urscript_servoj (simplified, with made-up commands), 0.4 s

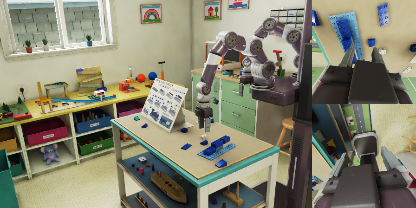R joints -30 24 26 110 0 20 31, 349 -21 165, 0 0 -100, 0 -100 0, 94. L joints 81 35 26 96 -1 24 1, 121 565 128, -1 -2 -100, 99 -15 -1, 49. Torso joints 745. Base. Camera -952 1495 731, 82 -48 -31, -52 -85 -5
right: servoj([-0.5291, 0.4138, 0.4584, 1.9162, -0.0047, 0.3523, 0.5334])
right: rq_move(0)
left: servoj([1.4086, 0.6152, 0.4454, 1.6757, -0.0130, 0.4272, 0.0242])
left: rq_move(121)
set_torso([0.745])
set_base([0.000, 0.000, 0.0000])

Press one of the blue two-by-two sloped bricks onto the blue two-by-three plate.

right: servoj([-0.5285, 0.4145, 0.4586, 1.9157, -0.0030, 0.3523, 0.5314])
left: servoj([1.2285, 0.7851, 0.3922, 1.4604, 0.0288, 0.4249, -0.1727])
